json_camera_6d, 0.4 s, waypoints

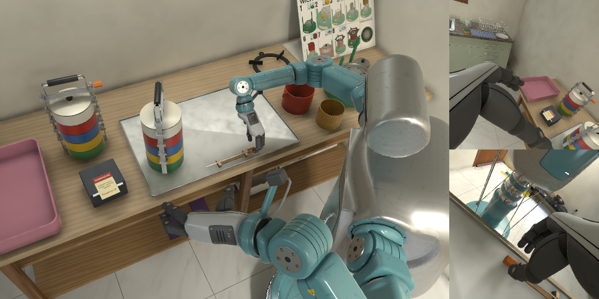R 106 -23 1425, -4 64 77, 45 70 -56, 34, tips 15 23 124, 21 71 126, 4 71 125. L -45 89 691, -24 -29 93, 95 -29 15, 96, tips 15 12 123, 21 -106 124, 4 -106 125. Base. Camera 1137, 4 -63 -77
{"right": {"position": [0.106, -0.023, 1.425], "rotation": [0.893, -0.323, 0.313, 0.448, 0.701, -0.555], "gripper": 0.034, "thumb": [0.015, 0.023, 0.124], "index": [0.021, 0.071, 0.126], "middle": [0.004, 0.071, 0.125]}, "left": {"position": [-0.045, 0.089, 0.691], "rotation": [-0.220, -0.912, -0.346, 0.946, -0.286, 0.152], "gripper": 0.096, "thumb": [0.015, 0.012, 0.123], "index": [0.021, -0.106, 0.124], "middle": [0.004, -0.106, 0.125]}, "base": [0.000, 0.000, 0.000]}

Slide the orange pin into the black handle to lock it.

{"right": {"position": [0.102, -0.010, 1.439], "rotation": [0.894, -0.321, 0.312, 0.446, 0.702, -0.555], "gripper": 0.028, "thumb": [0.015, 0.025, 0.124], "index": [0.021, 0.067, 0.125], "middle": [0.004, 0.070, 0.125]}, "left": {"position": [-0.045, 0.089, 0.691], "rotation": [-0.220, -0.912, -0.346, 0.946, -0.286, 0.152], "gripper": 0.096, "thumb": [0.015, 0.012, 0.123], "index": [0.021, -0.106, 0.124], "middle": [0.004, -0.106, 0.125]}, "base": [0.000, 0.000, 0.000]}
